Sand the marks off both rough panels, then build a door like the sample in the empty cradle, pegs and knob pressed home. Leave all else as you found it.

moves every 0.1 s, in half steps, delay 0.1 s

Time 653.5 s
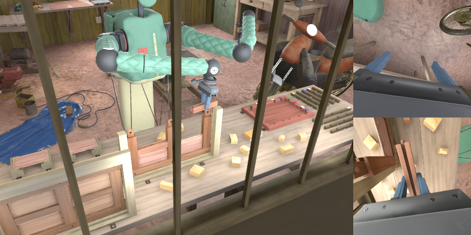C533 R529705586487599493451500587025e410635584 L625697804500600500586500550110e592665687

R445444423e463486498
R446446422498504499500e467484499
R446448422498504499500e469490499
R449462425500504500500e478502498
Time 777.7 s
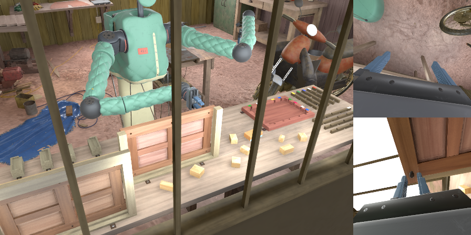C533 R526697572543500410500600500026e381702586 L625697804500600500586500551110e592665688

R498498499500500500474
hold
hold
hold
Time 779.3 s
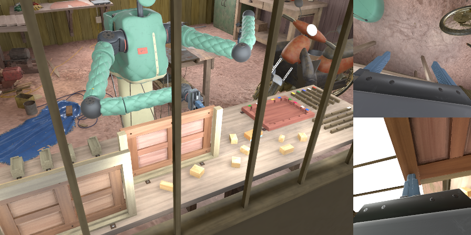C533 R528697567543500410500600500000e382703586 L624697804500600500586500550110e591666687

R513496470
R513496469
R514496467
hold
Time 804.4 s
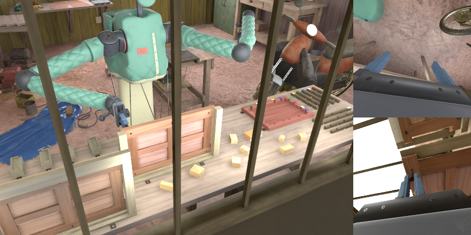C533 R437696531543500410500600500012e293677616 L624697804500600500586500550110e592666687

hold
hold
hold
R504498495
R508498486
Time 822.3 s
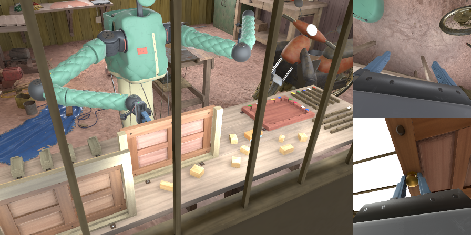C533 R463695533543500410500600500028e314684601 L624697804500600500586500550110e592665687

R500498500
hold
hold
hold
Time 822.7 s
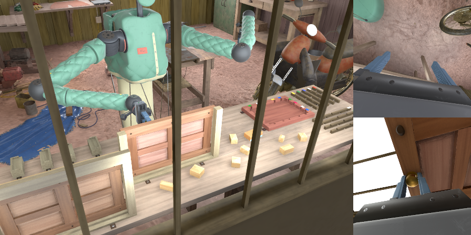C533 R463696533543500410500600500028e315684601 L625697804500600500586500550110e591666687

hold
hold
R499496502
hold
hold
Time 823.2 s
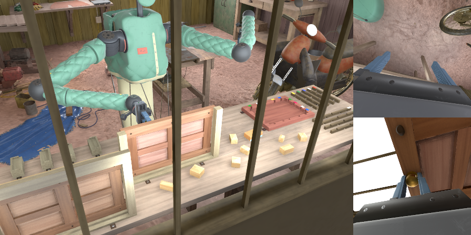C533 R463696533543500410500600500028e314684601 L624697804500600500586500550110e592665687

hold
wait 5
R499496504500500500514
hold
hold
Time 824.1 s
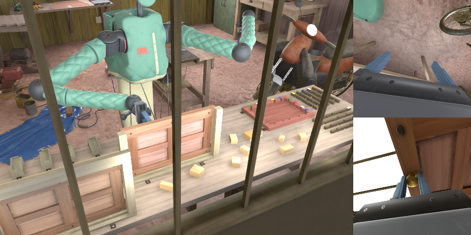C533 R463696533543500410500600500028e314684601 L624697804500600500586500550110e592665687

hold
R491498516
R479500544
R475500549500500500460
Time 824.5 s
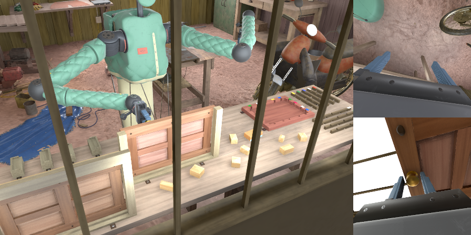C533 R462696534543500410500600500042e313684602 L624697804500600500586500550110e592665687

R486498527500500500460
R498498508500500500460
R502500501500500500470
hold
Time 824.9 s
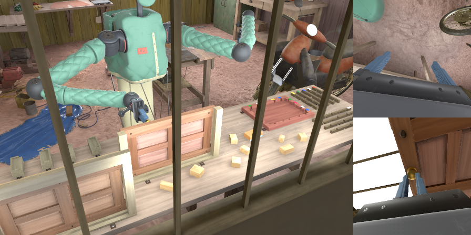C533 R459696540543500410500600500008e310683604 L624697804500600500586500551110e592665687

hold
R499494502
R501494498
R504496493
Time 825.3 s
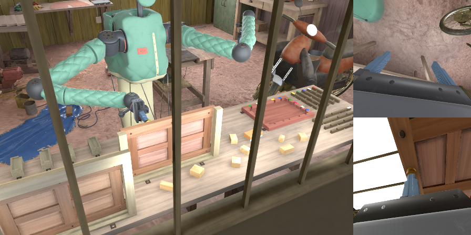C533 R459696540543500410500600500000e310684604 L624697804500600500586500550110e592665687

R505498489
R506498487
R506498485
R508500479
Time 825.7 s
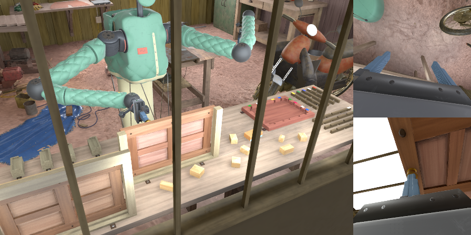C533 R460696538543500410500600500000e311684603 L624697804500600500586500550110e592665687

R510500474
R511500470
R513500469
R513500469
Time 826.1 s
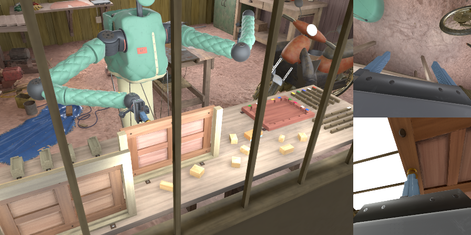C533 R460695538543500410500600500000e312684603 L624697804500600500586500550110e591666687

hold
hold
hold
R510500472
R508500479e513496491
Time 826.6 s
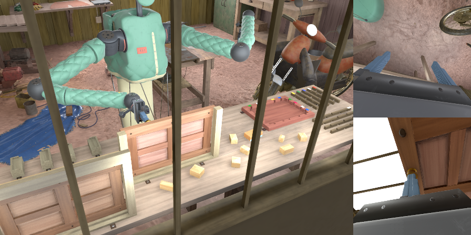C533 R460695538543500410500600500000e312685602 L624697804500600500586500550110e591666686

R502500492e506494495
R493500508500500500540e495498503
R474500530500500500540e477496514
R452496550500500500540e457490527
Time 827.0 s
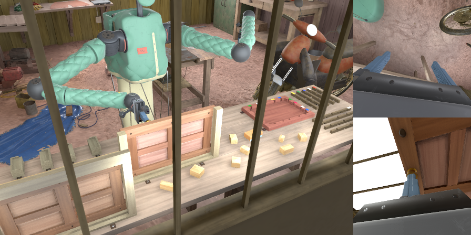C533 R460696538543500410500600500001e312684603 L625697803500600500586500551110e591666687

R429490563500500500540e441480539
R419490564500500500528
R421494556
R430500548
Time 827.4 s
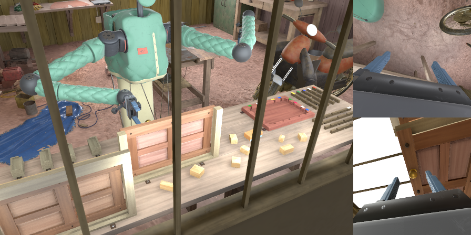C533 R446696550543500410500600500069e298679612 L624697804500600500586500551110e592665688

R448500535
R466498523
R484498512
hold
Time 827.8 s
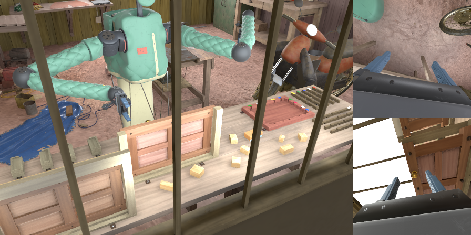C533 R434696558543500410500600500069e287675621 L624697804500600500586500551110e592666687

hold
hold
hold
hold
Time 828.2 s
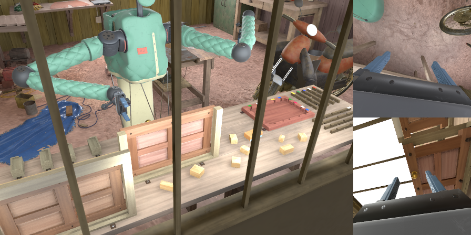C533 R434696558543500410500600500069e287674622 L624697804500600500586500550110e591666687

R501496502
hold
hold
hold
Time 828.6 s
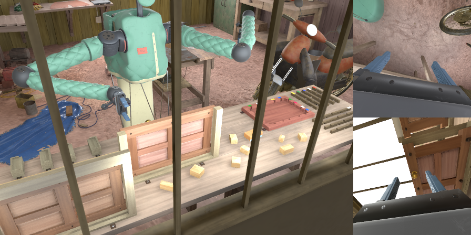C533 R434696558543500410500600500069e287674622 L624697804500600500586500550110e591665687

done
